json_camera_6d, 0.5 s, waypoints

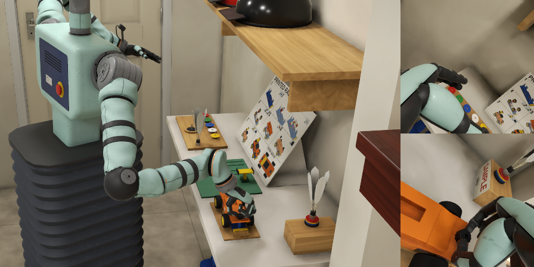R 117 249 1601, -10 90 43, 99 14 -6, 6, tips 15 26 90, 15 52 92, 6 38 53. L -191 -300 2160, 79 48 -37, -44 3 -90, 81, tips 13 10 103, 18 -89 104, 3 -89 105. Base. Camera 1747, 3 -91 -42
{"right": {"position": [0.117, 0.249, 1.601], "rotation": [0.117, -0.414, 0.903, 0.988, 0.140, -0.064], "gripper": 0.006, "thumb": [0.015, 0.026, 0.090], "index": [0.015, 0.052, 0.092], "middle": [0.006, 0.038, 0.053]}, "left": {"position": [-0.191, -0.300, 2.160], "rotation": [0.423, -0.875, -0.234, -0.439, 0.028, -0.898], "gripper": 0.081, "thumb": [0.013, 0.010, 0.103], "index": [0.018, -0.089, 0.104], "middle": [0.003, -0.089, 0.105]}, "base": [0.000, 0.000, 0.000]}

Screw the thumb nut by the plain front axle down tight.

{"right": {"position": [0.117, 0.247, 1.601], "rotation": [-0.480, -0.386, 0.788, 0.871, -0.106, 0.479], "gripper": 0.011, "thumb": [0.015, 0.022, 0.091], "index": [0.015, 0.055, 0.092], "middle": [0.006, 0.038, 0.053]}, "left": {"position": [-0.191, -0.300, 2.160], "rotation": [0.423, -0.875, -0.234, -0.439, 0.028, -0.898], "gripper": 0.081, "thumb": [0.013, 0.010, 0.103], "index": [0.018, -0.089, 0.104], "middle": [0.003, -0.089, 0.105]}, "base": [0.000, 0.000, 0.000]}
